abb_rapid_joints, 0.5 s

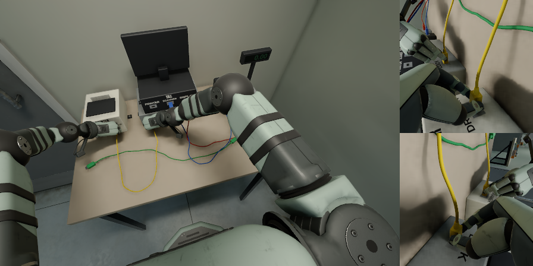R joints 100 -7 18 69 -18 10 -102, 630 46 47, 70 0 -71, -4 100 -4, 2, tips 15 30 104, 13 51 105, 6 38 53, -8 36 46. L joints 99 13 -10 59 -53 -9 -100, 637 207 46, 62 -3 -79, 11 99 6, 2, tips 16 -30 104, 14 -51 105, 6 -38 53, -8 -36 47. Torso joints 763. Base. Head -17 56. Camera 117 -18 664, 53 -17 -83, -29 -96 0
T_ROB_R: MoveAbsJ [100.5,-6.7,18.2,69.4,-18.2,9.5,-101.5], vmax, fine, tool0;
T_ROB_R: g_MoveTo 1.9;
T_ROB_R: Set_thumb [15.3,29.8,104.1];
T_ROB_R: Set_index [13.0,50.6,105.5];
T_ROB_R: Set_middle [5.8,37.8,52.7];
T_ROB_R: Set_ring [-8.3,36.1,46.5];
T_ROB_L: MoveAbsJ [98.7,13.4,-10.0,59.2,-53.0,-9.2,-100.2], vmax, fine, tool0;
T_ROB_L: g_MoveTo 1.6;
T_ROB_L: Set_thumb [15.9,-30.4,104.1];
T_ROB_L: Set_index [13.6,-51.3,105.3];
T_ROB_L: Set_middle [5.7,-38.0,53.0];
T_ROB_L: Set_ring [-8.4,-35.9,47.0];
Set_torso [762.9];
Set_base [0.0,0.0,0.0];
Set_head [-17.1,56.1];

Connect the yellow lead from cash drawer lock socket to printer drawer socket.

T_ROB_R: MoveAbsJ [100.6,-5.1,20.8,73.0,-17.0,14.3,-101.8], vmax, fine, tool0;
T_ROB_R: g_MoveTo 0.0;
T_ROB_R: Set_thumb [16.8,64.0,85.0];
T_ROB_R: Set_index [21.6,14.3,82.5];
T_ROB_R: Set_middle [5.8,37.9,52.7];
T_ROB_R: Set_ring [-8.3,36.1,46.4];
T_ROB_L: MoveAbsJ [100.2,14.1,-9.9,64.2,-53.2,-5.0,-101.1], vmax, fine, tool0;
T_ROB_L: g_MoveTo 0.0;
T_ROB_L: Set_thumb [17.5,-65.2,83.6];
T_ROB_L: Set_index [20.2,-16.1,83.3];
T_ROB_L: Set_middle [5.7,-38.0,53.1];
T_ROB_L: Set_ring [-8.4,-35.2,47.0];
Set_torso [764.4];
Set_base [0.4,-0.1,0.0];
